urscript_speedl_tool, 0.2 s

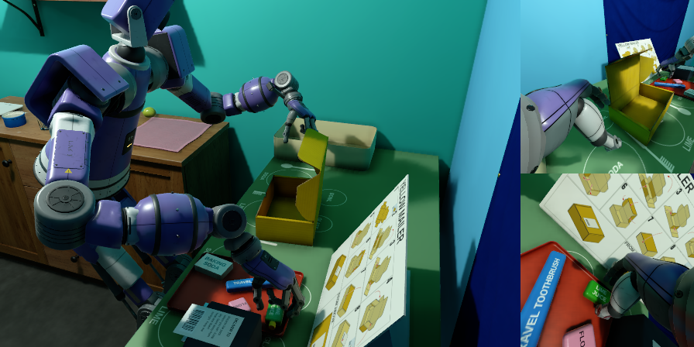R 21 666 648, -4 99 -14, 97 0 -24, 50, tips 15 14 124, 24 79 125, 7 80 125, -10 40 66. L 108 540 1242, -22 85 -48, -73 18 66, 70, tips 15 -4 124, 24 -89 126, 7 -90 125, -10 -40 66. Base. Camera 1461, -1 47 88, 100 2 0

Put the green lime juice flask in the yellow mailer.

speedl(in_tool([0.003, 0.021, 0.044, 0.00, 0.00, 0.00]), a=5) # right
rq_move(120) # right
set_thumb([0.000, 0.000, 0.000]) # right
set_index([0.000, 0.000, 0.000]) # right
set_middle([0.000, 0.000, 0.000]) # right
set_ring([0.000, 0.000, 0.000]) # right
speedl(in_tool([0.000, 0.000, 0.000, 0.00, 0.00, 0.00]), a=5) # left
rq_move(69) # left
set_thumb([0.000, 0.000, 0.000]) # left
set_index([0.000, 0.000, 0.000]) # left
set_middle([0.000, 0.000, 0.000]) # left
set_ring([0.000, 0.000, 0.000]) # left
set_base([0.000, 0.000, 0.00])
